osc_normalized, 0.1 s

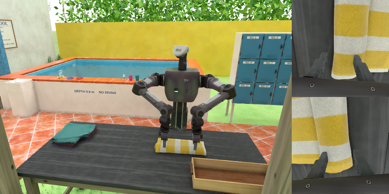R 484 -109 82, -15 0 -99, 99 0 -15, 50. L 483 111 82, -14 0 -99, -99 0 14, 52. Base. Camera 1750 -44 898, -93 -15 -34, -16 99 -1

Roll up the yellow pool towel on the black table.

[0.005, 0.000, -0.013, -0.003, 0.030, 0.001, 0.08, -0.003, 0.001, -0.013, -0.004, 0.030, 0.006, 0.05, 0.000, 0.000, 0.000]
